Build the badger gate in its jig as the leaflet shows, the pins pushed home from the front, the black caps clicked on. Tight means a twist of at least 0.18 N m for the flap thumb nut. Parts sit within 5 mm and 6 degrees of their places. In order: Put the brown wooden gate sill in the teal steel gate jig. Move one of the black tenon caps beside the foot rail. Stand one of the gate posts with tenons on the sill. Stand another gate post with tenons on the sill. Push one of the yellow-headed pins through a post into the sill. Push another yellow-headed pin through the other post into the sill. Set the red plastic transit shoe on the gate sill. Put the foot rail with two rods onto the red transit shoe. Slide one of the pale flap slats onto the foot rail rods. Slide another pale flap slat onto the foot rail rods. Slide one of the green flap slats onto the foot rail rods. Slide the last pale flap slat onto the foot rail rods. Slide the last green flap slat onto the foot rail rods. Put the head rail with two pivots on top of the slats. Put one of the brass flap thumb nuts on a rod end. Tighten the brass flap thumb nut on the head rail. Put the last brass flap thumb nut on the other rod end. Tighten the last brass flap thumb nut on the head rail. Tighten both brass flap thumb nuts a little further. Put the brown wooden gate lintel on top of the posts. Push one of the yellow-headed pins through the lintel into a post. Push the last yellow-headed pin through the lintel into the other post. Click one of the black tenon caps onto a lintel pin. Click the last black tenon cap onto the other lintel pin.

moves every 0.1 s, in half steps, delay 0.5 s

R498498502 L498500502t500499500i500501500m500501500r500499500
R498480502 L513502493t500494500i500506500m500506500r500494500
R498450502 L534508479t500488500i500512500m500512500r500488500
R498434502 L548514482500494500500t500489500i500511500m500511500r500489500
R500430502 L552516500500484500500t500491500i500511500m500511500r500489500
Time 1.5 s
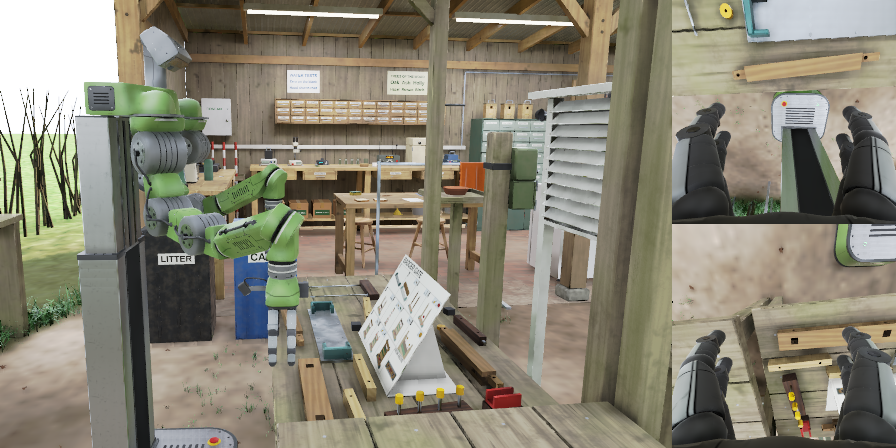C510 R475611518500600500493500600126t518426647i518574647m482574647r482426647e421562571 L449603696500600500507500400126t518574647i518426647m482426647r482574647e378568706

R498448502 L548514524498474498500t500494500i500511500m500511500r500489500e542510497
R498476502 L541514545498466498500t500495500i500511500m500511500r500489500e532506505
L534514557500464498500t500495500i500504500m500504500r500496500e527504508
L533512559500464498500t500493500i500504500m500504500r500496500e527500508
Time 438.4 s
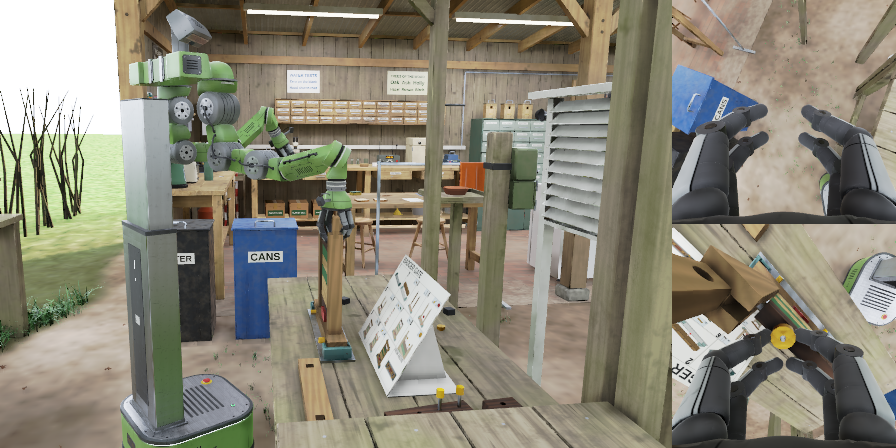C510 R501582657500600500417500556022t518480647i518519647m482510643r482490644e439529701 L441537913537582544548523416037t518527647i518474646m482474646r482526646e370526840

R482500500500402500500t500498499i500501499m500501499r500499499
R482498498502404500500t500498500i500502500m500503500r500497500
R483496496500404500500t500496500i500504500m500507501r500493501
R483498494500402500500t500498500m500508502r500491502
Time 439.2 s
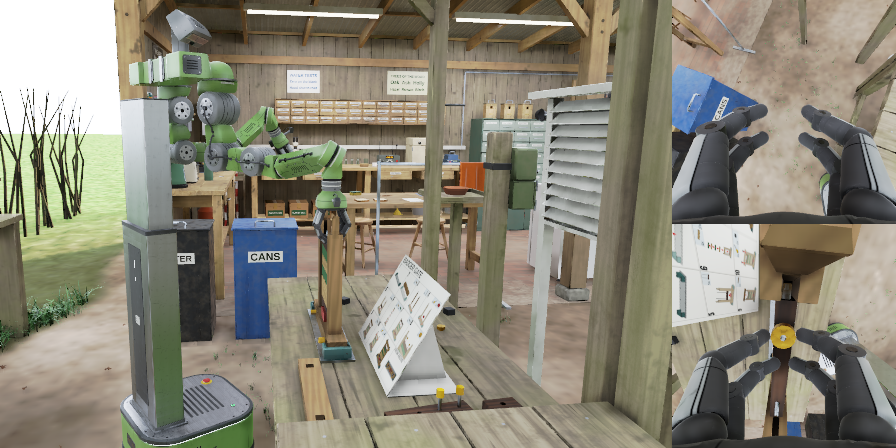C510 R497583657500600500406500466029t518477646i518522647m482514644r482487644e435527702 L441537913537582544548523416037t518527647i518474646m482474646r482526646e370526840

R498498500
Rt500502500i500497500m500498500r500502500
R496498500500502498500t500504500i500495500m500496500r500505500
R496498500500504498500t500504500i500495500
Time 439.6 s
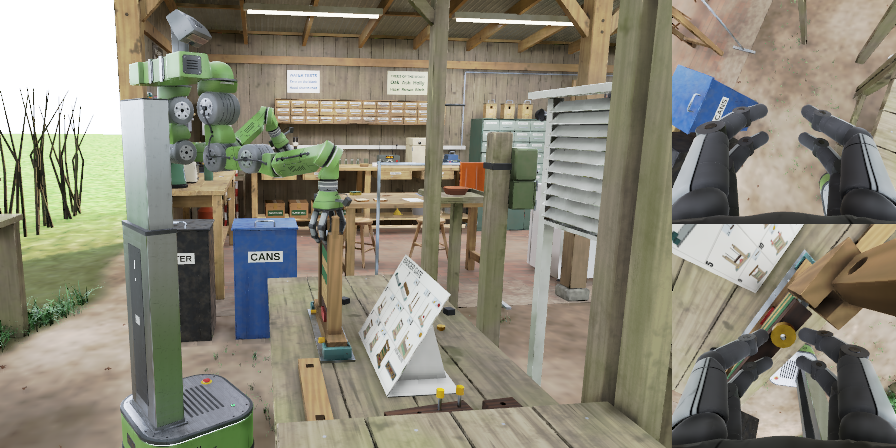C510 R495583656500600500436500423033t518476646i518524647m482522646r482477646e434524703 L441537913537582544548523416037t518527647i518474646m482474646r482526646e370526840

Ri500495498m500497499r500504499e502490498
R498498500500508500500t500511496i500483493m500484494r500516494
R502498504500540500500t500521491i500470485m500471486r500529486
R507498507500574500500t500527487i500464481m500467482r500533482
R509496507500590500500t500524489i500468484m500481490r500519490
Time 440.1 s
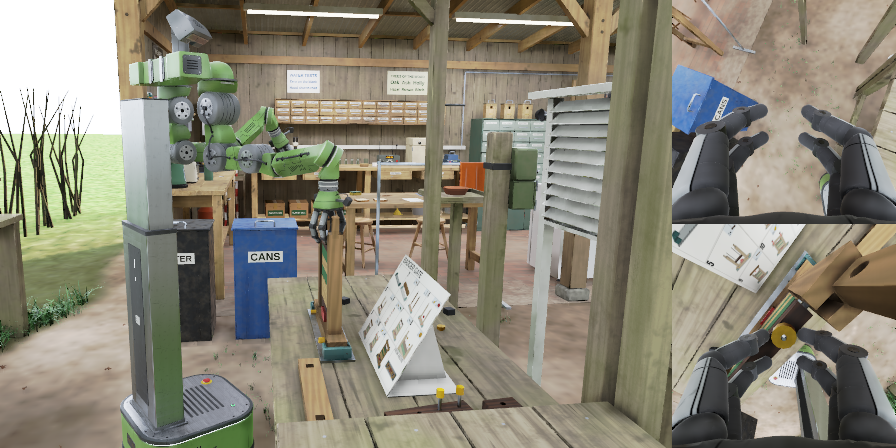C510 R495583656500600500436500423029t518478646i518522647m482522646r482478646e434525703 L442537913537582544548523416037t518527647i518474646m482474646r482526646e370526840

R511496507500596500500t500520491i500473488m500487494r500513494
R512496503500598498500t500515494i500479492m500492498r500507497
R512498501500596498500t500511496i500484495m500497500r500502500
R510498499500596500500t501508497i500488496m500501501r500499501
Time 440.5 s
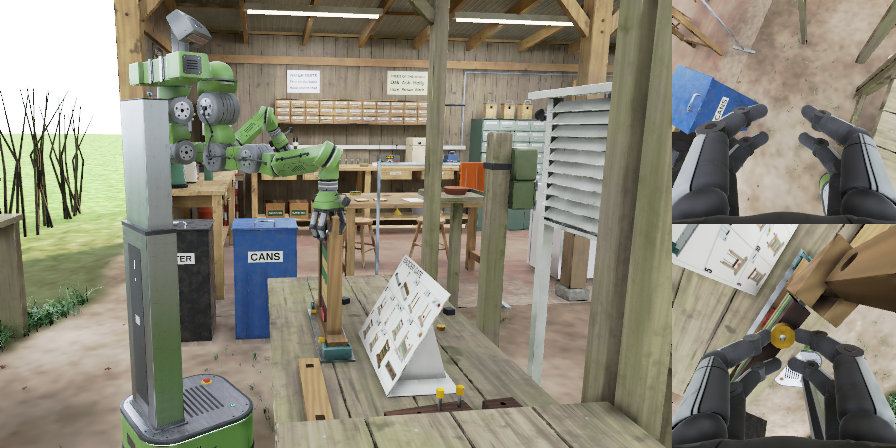C510 R495583656500600500426500433021t518481646i518517645m482507641r482494641e434525703 L441537913537582544548523416037t518527647i518474646m482474646r482526646e370526840

R510498497500590500500t501506499i500491498m500504502r500496502
R506498495500556500500t500505499i500493498m500505502r500495502
R500498498500520500500t500504499i500495499m500506502r500494502
Rt500503499i500496499m500505502r500494502
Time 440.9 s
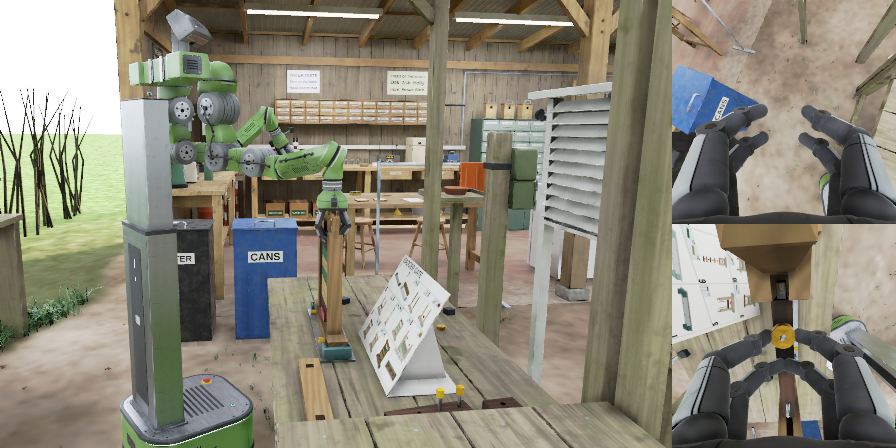C510 R499583657500600500400500498020t518481646i518517646m482506641r482495641e436528702 L442537913537582544548523416037t518527647i518474646m482474646r482526646e370526840

Ri500497499m500505501
R494498501500492498500t500502500i500498500m500502501
R490498503500460498500t500501500i500499500m500499500r500501500
R486500505500424500500t500499500i500500499m500498499r500502499
